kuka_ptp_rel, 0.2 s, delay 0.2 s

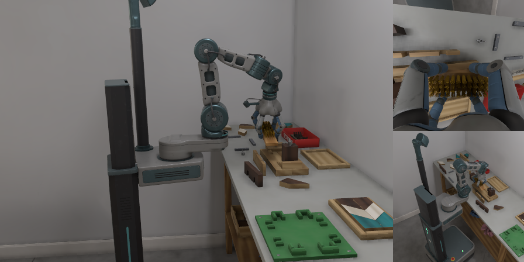R joints 12 4 -13 133 -29 59 -25, 468 6 1001, 4 25 -97, 81 55 18, 71, tips 0 -45 156, 45 0 157, 0 45 157, -45 0 157. Torso joints 583. Base. Camera -193 -1597 1407, 21 95 -22, 98 -22 -3

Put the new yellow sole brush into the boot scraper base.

PTP_REL {A1 0.80, A2 -0.11, A3 2.79, A4 1.39, A5 1.19, A6 -3.81, A7 -2.93}
GRIP(56.2)
